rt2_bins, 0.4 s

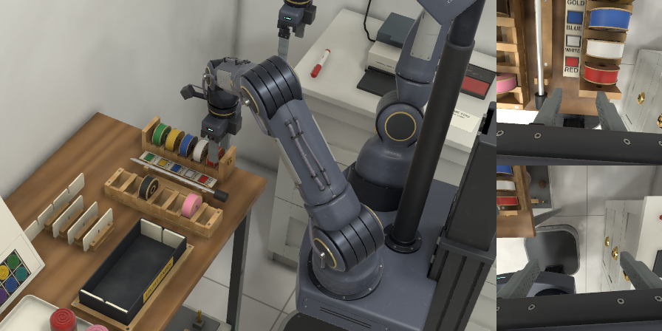R 361 -274 285, 0 0 -100, 0 -100 0, 110. L 434 -36 107, 1 0 -100, -8 -100 0, 46. Base. Camera -90 1312 1407, 23 -70 -68, -92 -38 7

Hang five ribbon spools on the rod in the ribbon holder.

0 128 128 128 128 128 128 0 99 178 111 128 128 128 166 128 128 128
